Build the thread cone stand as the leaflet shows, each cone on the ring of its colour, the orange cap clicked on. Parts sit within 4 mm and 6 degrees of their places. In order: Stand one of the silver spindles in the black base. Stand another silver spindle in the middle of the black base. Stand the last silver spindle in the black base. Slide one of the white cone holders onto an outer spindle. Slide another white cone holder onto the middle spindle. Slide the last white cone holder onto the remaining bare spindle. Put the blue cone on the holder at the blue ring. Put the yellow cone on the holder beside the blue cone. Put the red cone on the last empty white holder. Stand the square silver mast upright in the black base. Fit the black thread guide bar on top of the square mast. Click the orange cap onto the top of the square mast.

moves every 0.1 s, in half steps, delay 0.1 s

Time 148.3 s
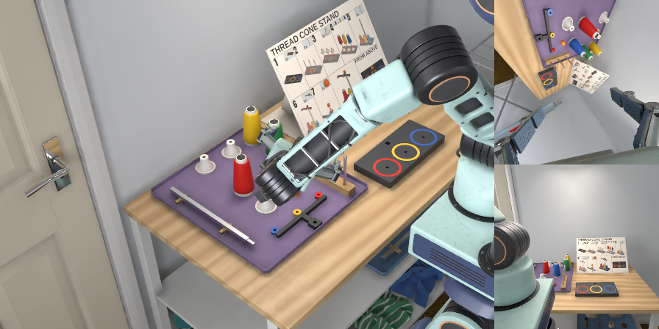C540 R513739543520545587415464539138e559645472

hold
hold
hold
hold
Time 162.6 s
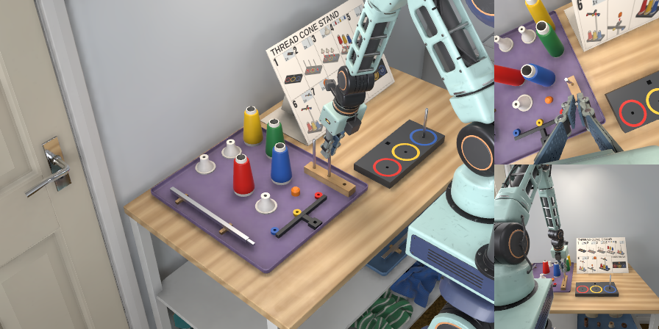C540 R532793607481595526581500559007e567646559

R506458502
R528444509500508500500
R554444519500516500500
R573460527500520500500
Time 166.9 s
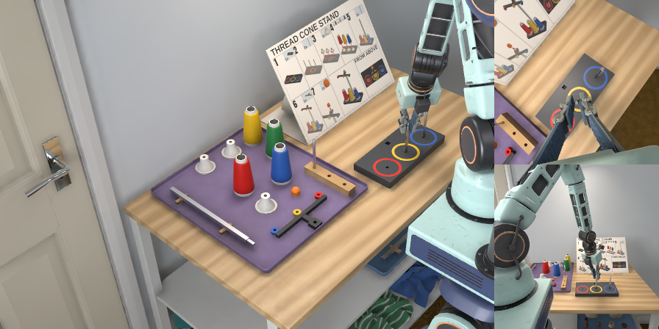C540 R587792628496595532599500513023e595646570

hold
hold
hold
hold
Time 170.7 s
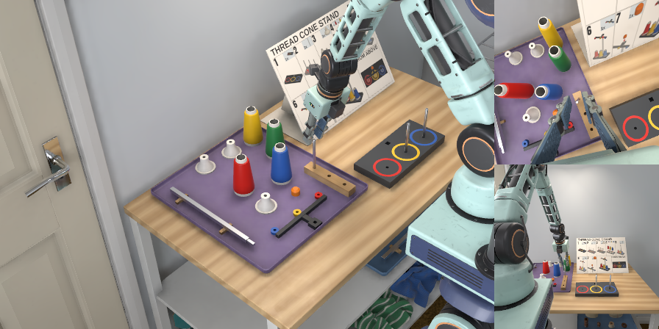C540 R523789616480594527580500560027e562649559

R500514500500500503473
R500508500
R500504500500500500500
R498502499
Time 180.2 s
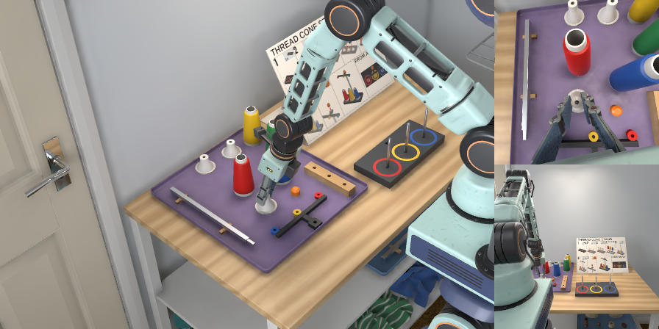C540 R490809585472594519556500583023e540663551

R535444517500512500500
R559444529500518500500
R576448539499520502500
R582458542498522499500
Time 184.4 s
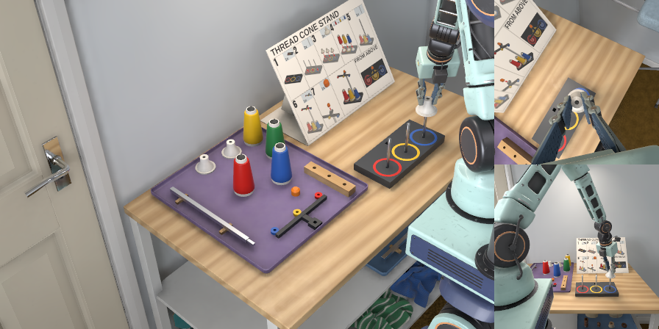C540 R602782643499594533600500500023e595645568

R500500500
hold
hold
R500510500
R500524500
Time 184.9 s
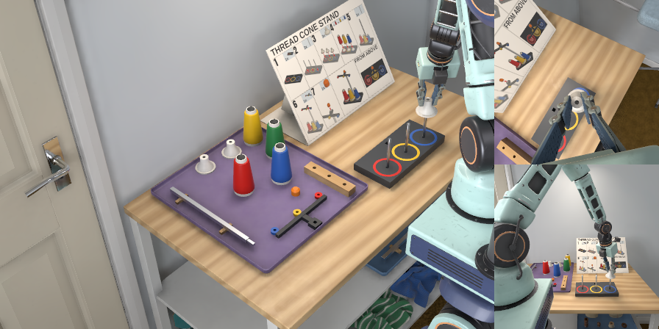C540 R602782643499594533600500500023e595645569

R499540502
R497554500
R498562499
R500564500
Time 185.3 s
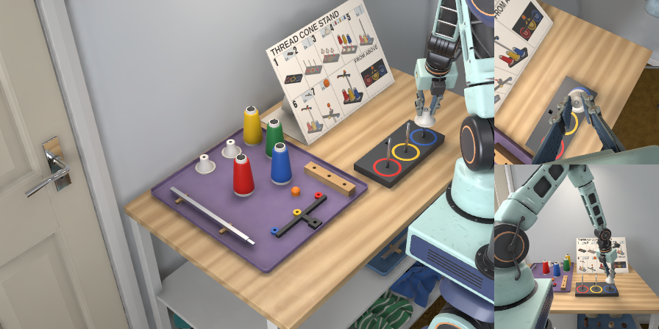C540 R602794643500594533600500500023e598651576

R500554500
R500542500
R500528500
R500516500
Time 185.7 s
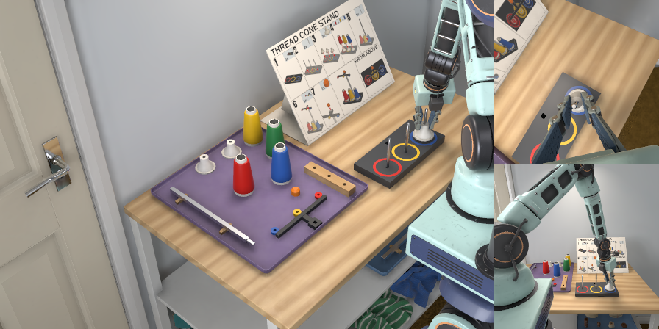C540 R602803643500594533600500500023e602658582

hold
R500502500
hold
hold
R500500500500500500517
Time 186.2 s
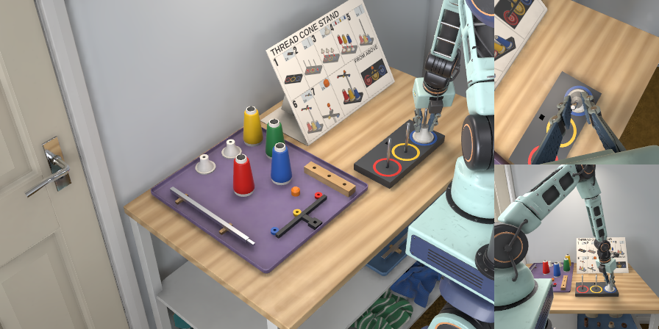C540 R602804643500594533600500500023e602659582

hold
hold
R500498500
hold
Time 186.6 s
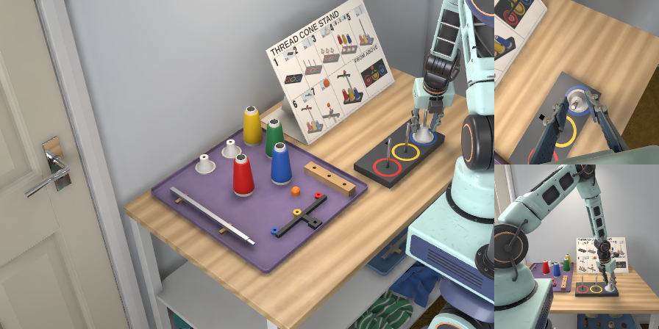C540 R602804643500594533600500500040e602659582

hold
R500478500
R500452500
R501424498
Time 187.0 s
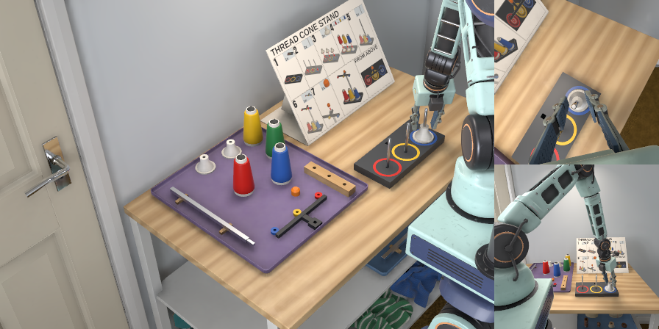C540 R602799643500594534600500500040e601655579

R496408499500498500504
R469414501500494500500
R438430502500488500500
R413452503500484500500
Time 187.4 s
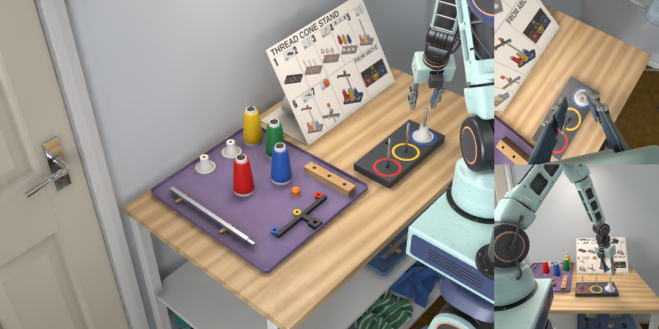C540 R595781643497594534600501505044e593644567

R402466502501484498500
R398478501501484498500
R393484500502484501500
R398488504502484501500
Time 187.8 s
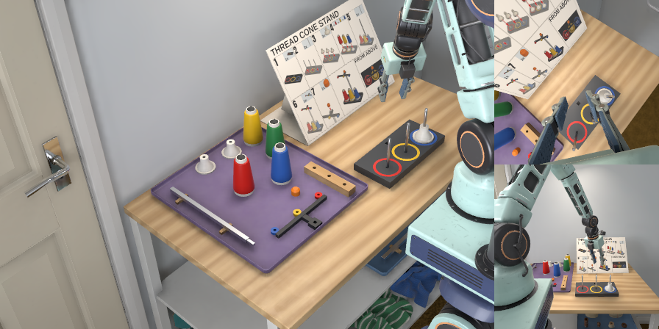C540 R572775643494594534598500518044e581643562

R396490502502484501500
R395492501502484501500
R392496501502484501500
R396498502502484501500
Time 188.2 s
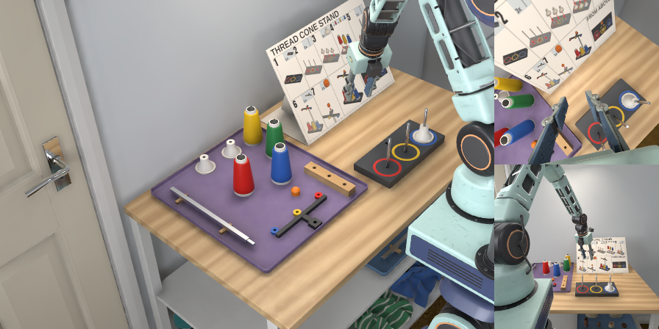C540 R549773644489593534596500530044e570645560

R395500501502484501500
R395502501502484501500
R396504502502484501500
R396508502502484501500
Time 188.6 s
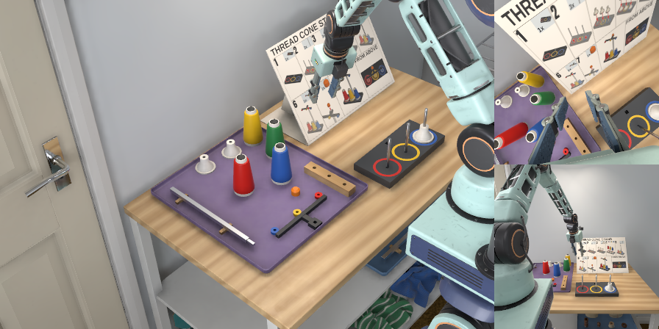C540 R525774644485593533591500541044e560650559

R398510501502484501500
R395512501502482501500
R396516502502484501500
R398520501500484503500e455548505
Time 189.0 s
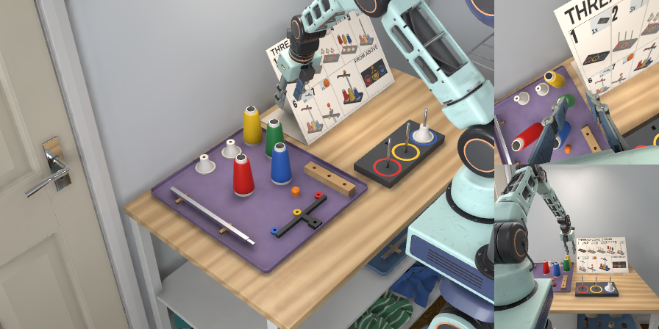C540 R502776644481593531585500552044e550659560

R398524501502484501500e457552507
R399530502503484502500e459558511
R402538502503484502500
R408548501502484501500
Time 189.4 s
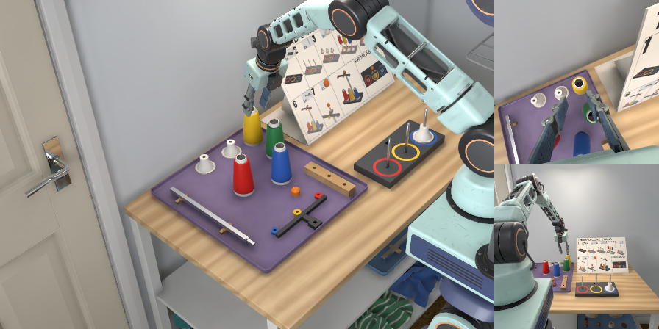C540 R480783644477593529578500562044e540672562

R415556502502484501500
R438558502502486504500
R463554502502488504500
R486540502
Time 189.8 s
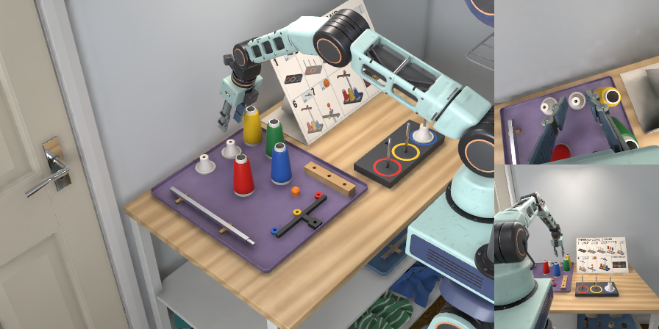C540 R466795644473592527571500570044e535689566

R494528501502496501500
R497514500
R500506500
hold
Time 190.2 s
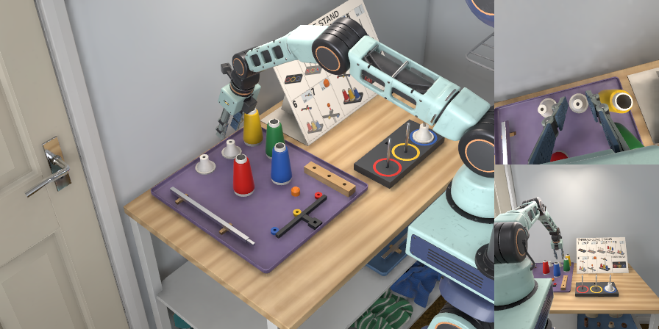C540 R465799644472592527570500571044e535692567

hold
hold
R504518495500498500500
R505536491
R503544492
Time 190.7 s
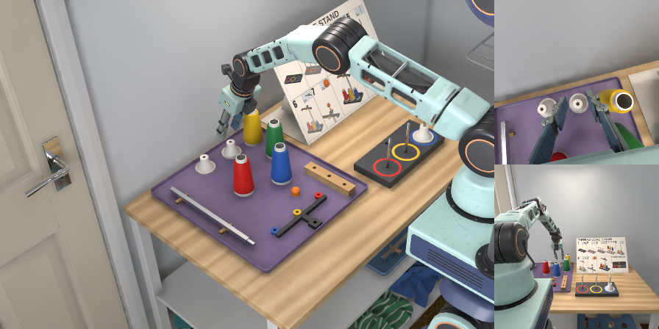C540 R466802643472592527569500572044e535693567

R498538496
R498524499
R500512500500500500473
R500506500
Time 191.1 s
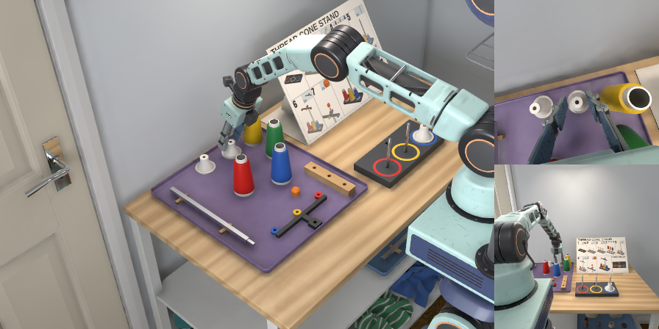C540 R465809642472592527569500572044e534697568

R500504500
hold
hold
hold
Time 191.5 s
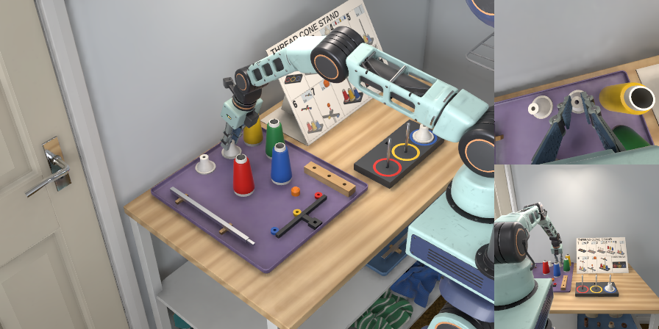C540 R465810642472592527569500572023e534697568

R500502500
R500502500500500500494
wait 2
R500480500498502499500
R503452500498504499500
R510420500500508500500
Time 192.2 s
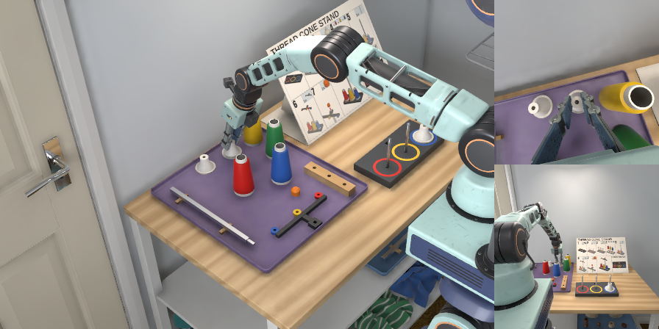C540 R466807642472592527570500571022e534694567

R521404499500512500500
R535402497500512500500
R548408494498512499500
R562412493498514499500
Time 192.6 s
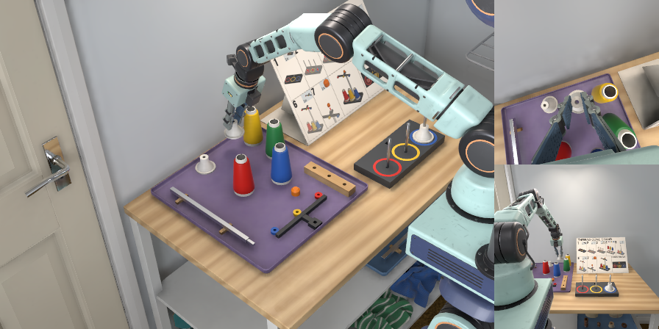C540 R472787642474592530576500565022e538675561

R573424491498514499500
R581436490500514500500
R591442491501514498500
R594452490500514497500
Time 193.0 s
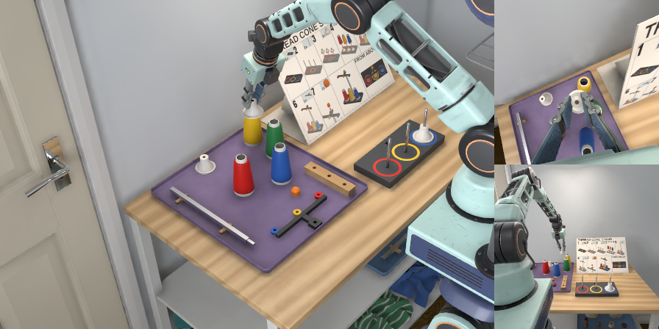C540 R488770640477592532582501557022e548657555

R595460489498514499500
R601466488498514499500
R604472488498514499500
R605478489498514499500
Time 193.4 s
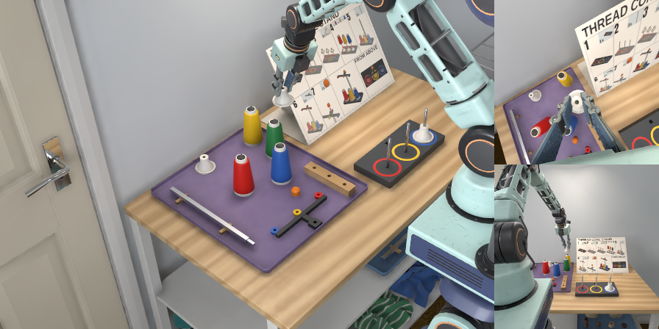C540 R510761637481592534588500548022e559645549

R605484489498514499500e543466478
R604490488498514499500
R605494486498514499500
R605498486498512499500
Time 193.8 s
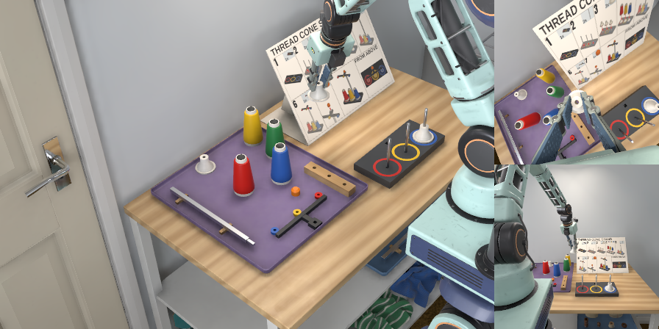C540 R533758635484592536592501539022e569637545

R604504488498512499500
R604510488500514497500
R604514488501514498500
R604520488500514500500
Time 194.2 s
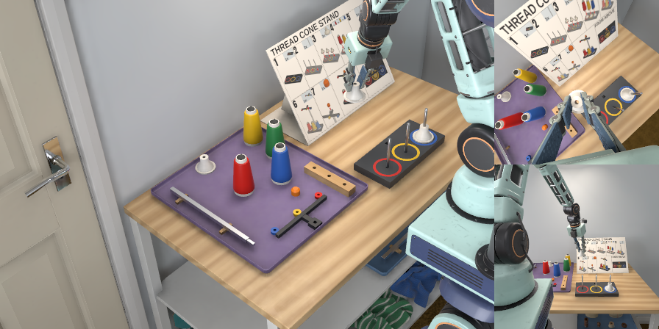C540 R556759632488592537596500529022e580633544

R604526488498514499500
R597538487498514499500
R586546488500512500500
R567552492500510500500
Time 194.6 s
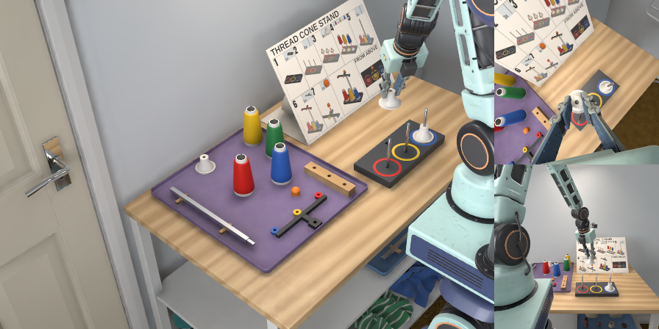C540 R579766629492592538598500519022e590633549

R545550495500508500500
R521540496498506499500
R507526498
R500514500
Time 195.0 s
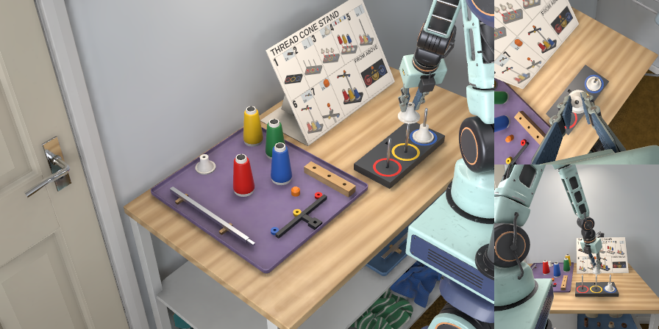C540 R587776628494592538599500514022e595636556

R500506500
R500502500
hold
hold
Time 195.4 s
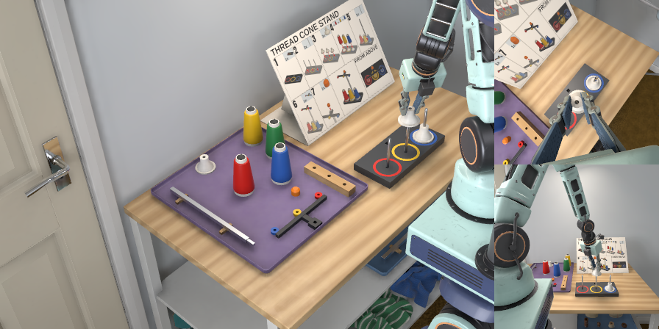C540 R587777629495592538599500514022e595637557

R500502500
R498504499503500500500
R498506499
R501508498
R500508500
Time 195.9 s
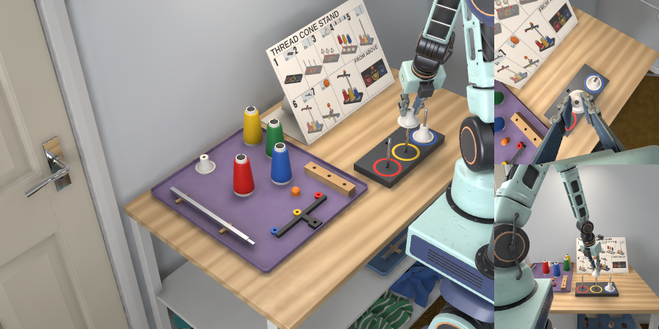C540 R587779628495592539599500514022e596637558

R500510500
R500510500
R500510500
R500508500
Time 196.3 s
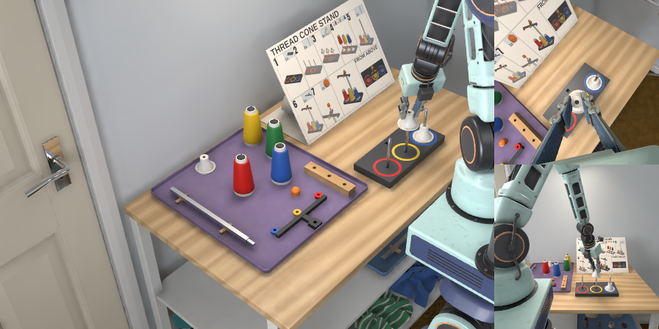C540 R587781628495592539599500514022e597639560

hold
hold
R500512500
R500528500
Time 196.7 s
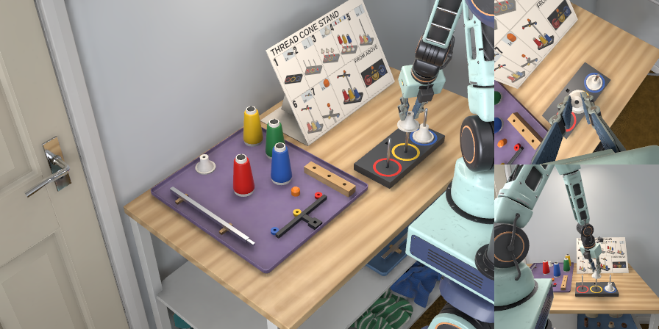C540 R587782628495592539599500514022e598640562

R500546500
R500558500
R500562500
R500560500
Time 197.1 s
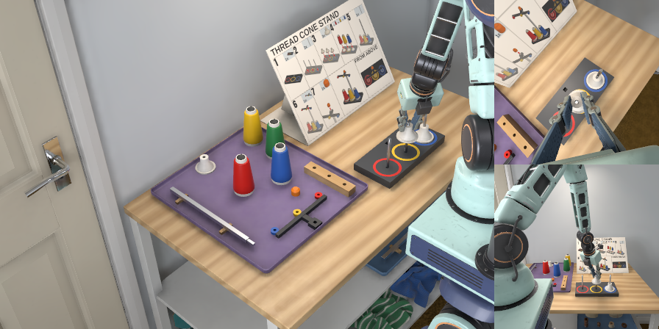C540 R587794628495592539599500513022e602648572

R500552500
R500540500
R500522500
R500512500e510512510
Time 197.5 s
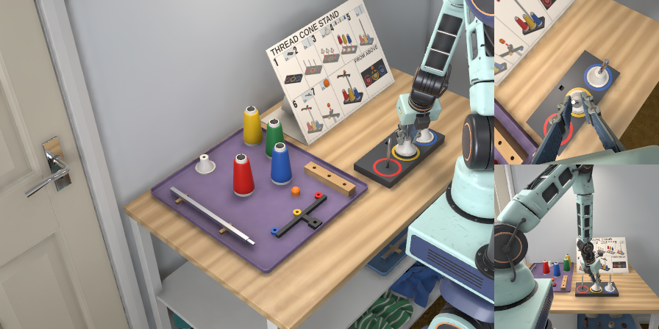C540 R587803628495592539599500514022e605655579

Re509506505
hold
hold
R500500500500500500518
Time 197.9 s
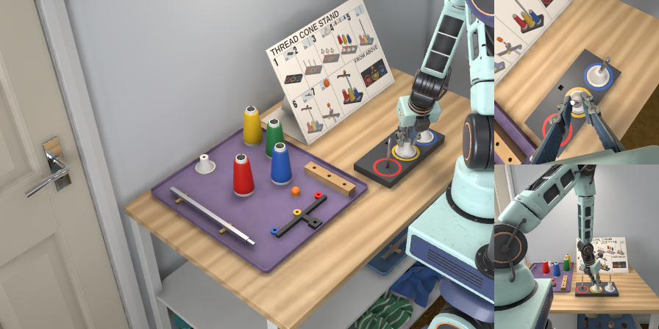C540 R587804628495592539599500513022e606656580

hold
R500500500
hold
hold
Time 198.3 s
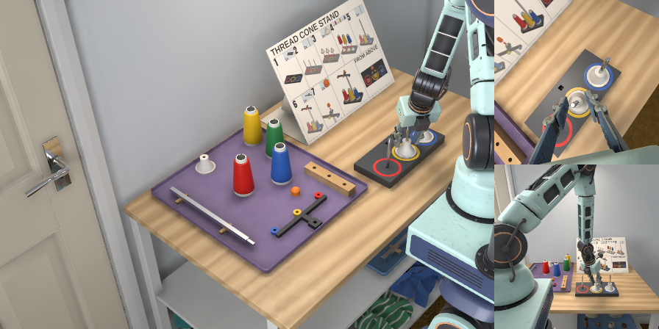C540 R587804628495592539599500513040e606656580

hold
R500476500
R500452500
R500426497
R496410499500500500504
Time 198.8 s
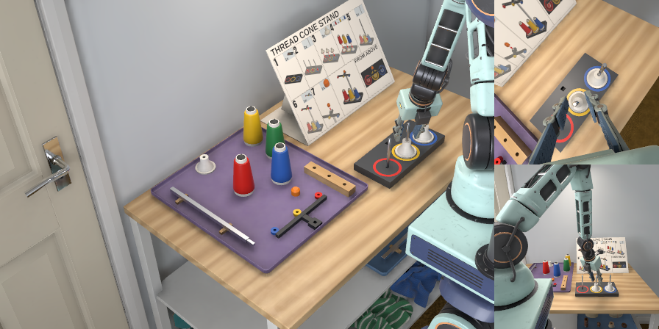C540 R587794628495592539599500514040e603648572

R469416501500494500500
R439436500498488499500
R415460502498486499500
R400476500500484500500
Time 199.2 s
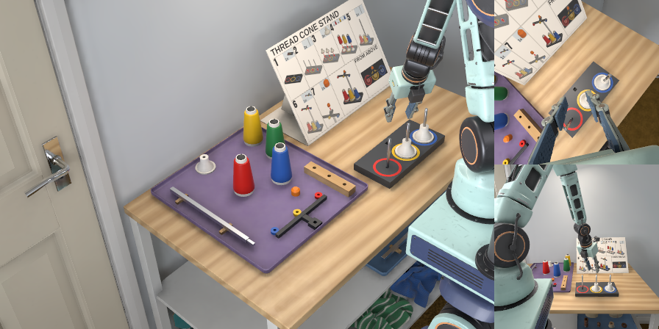C540 R575779628492592538598500521044e589638559

R399490499500484500500
R398496501501484498500
R395498501500484500500
R395498501500484500500
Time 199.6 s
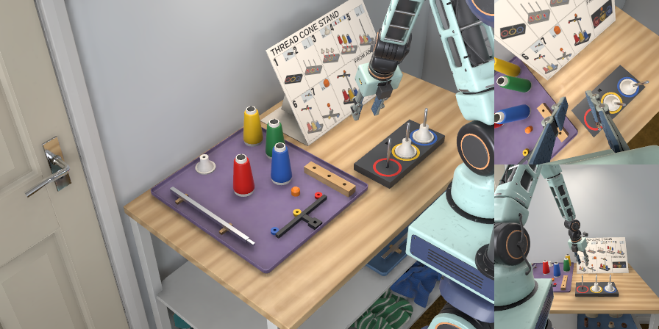C540 R552778628487592537594500533044e574640555

R399502499500484500500
R396504499502484501500
R396506500502484501500
R396508499500482500500
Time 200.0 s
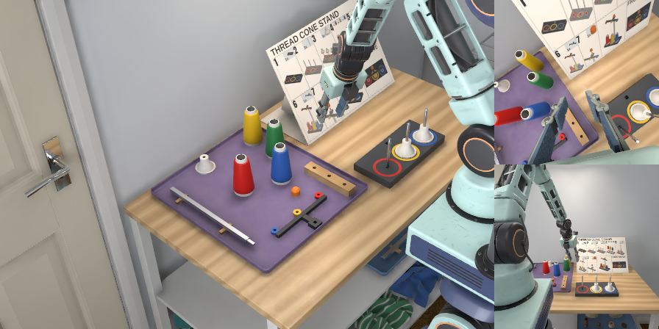C540 R529779628483592535590500544044e561645552

R398508501500482500500
R398510501502484501500
R398510501502484501500
R398512501502484501500
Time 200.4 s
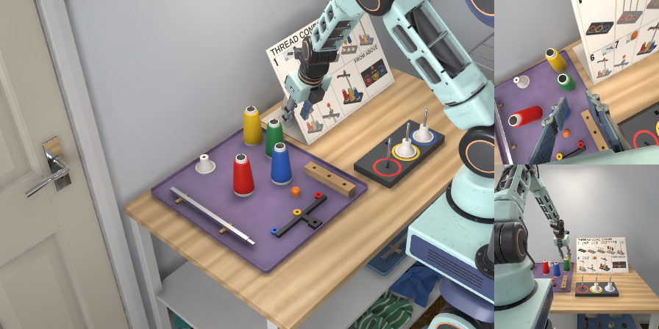C540 R506781628479592533583499555044e549653551

R400514500499484502500
R399516499499484502500e454548500
R398518501502484501500
R399520499502484501500
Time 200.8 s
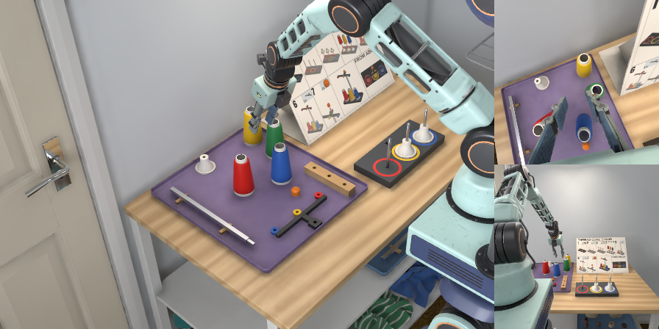C540 R483784627475592529576499565044e539664550

R399522502502484501500
R402524502500484503500
R400530500500484503500
R405534501502484501500
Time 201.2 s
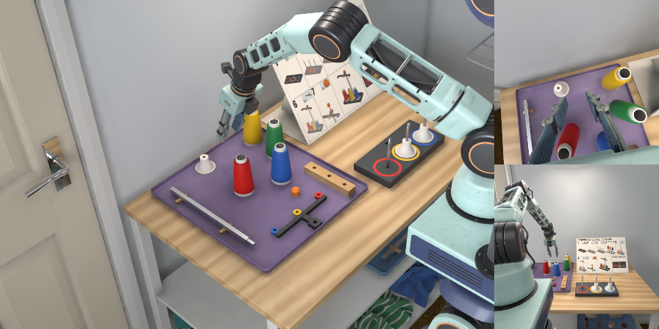C540 R461790627472592526567500574044e530679553

R423536501502486501500
R443534501500490503500
R468528502500494503500
R484522500500496503500
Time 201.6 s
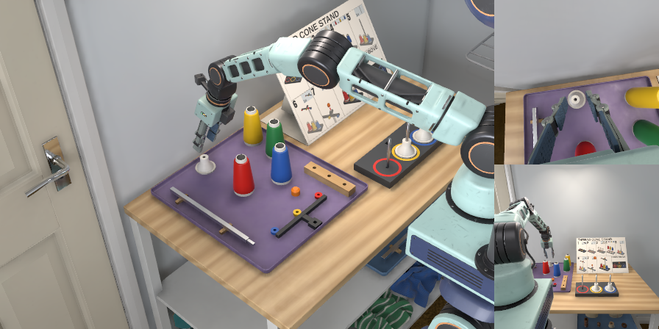C540 R448798627470592524561500579044e526694555

R494512501
R499506502500498500500
R500502500500498500500
hold
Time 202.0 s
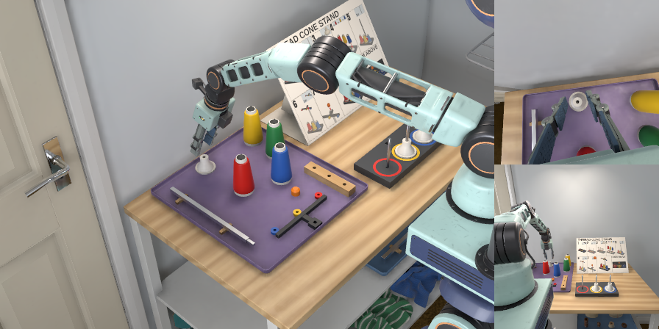C540 R448799627469592523560500580044e526696556

hold
hold
hold
R498520499
R498538499
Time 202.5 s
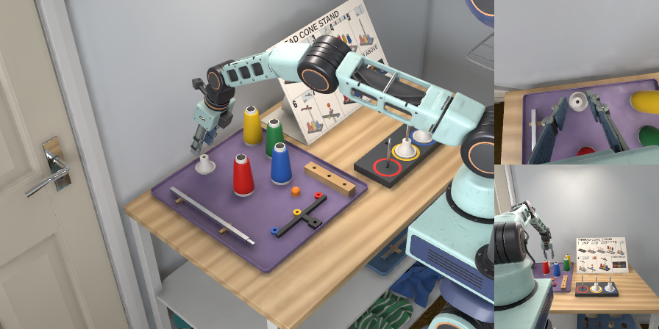C540 R447800627469592524560500580044e526697556

R498544499
R500538500
R500524500
R500512500500500500472
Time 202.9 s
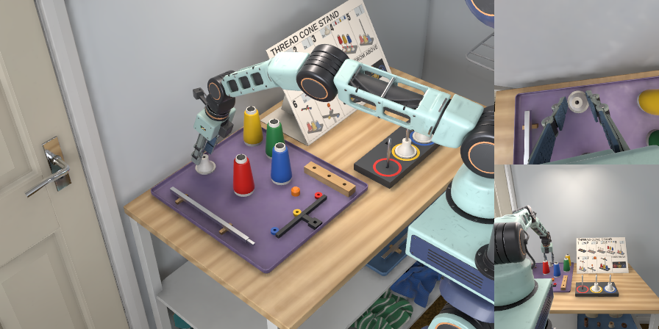C540 R447809627469592523560500580044e526703557

R500506500
hold
R500502500
hold
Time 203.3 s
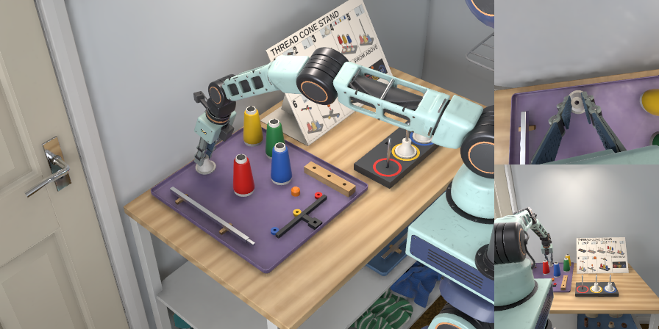C540 R447810627469592523560500580023e526703557

hold
R501478498500502500500
R506454499500504500504
R524428499500508500500
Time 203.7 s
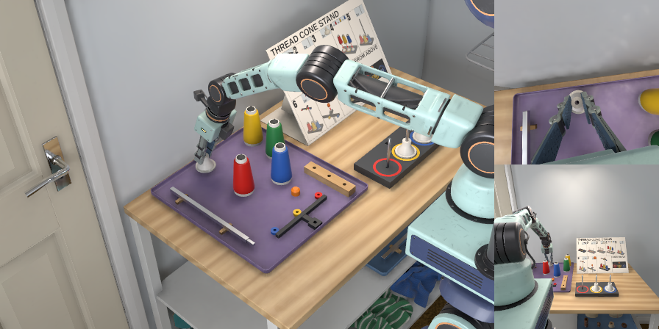C540 R448805627469592524561500579023e526699556

R548420494500512500500
R567424492500514500500
R581438490498514499500e525406469
R590450489498514499500e529414472
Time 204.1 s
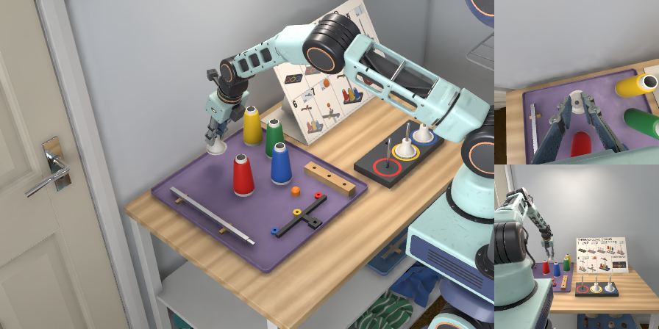C540 R462789625470592527569501573023e531676551

R594456487500514497500
R600462487500514497500
R601468488498514499500
R600474490498514499500
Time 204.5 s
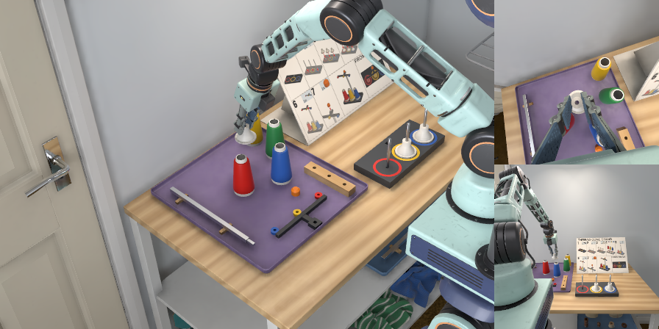C540 R483780623473591530576500565023e540659547

R603478489497514498500
R604480488500514497500
R603482489500514497500
R603484489498514499500
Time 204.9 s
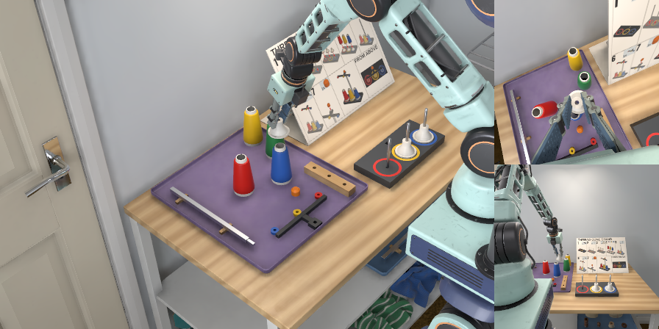C540 R505775620477592533582500557023e551647544

R605486489498514499500
R605488489498514499500
R605490489498514499500
R604494488498514499500
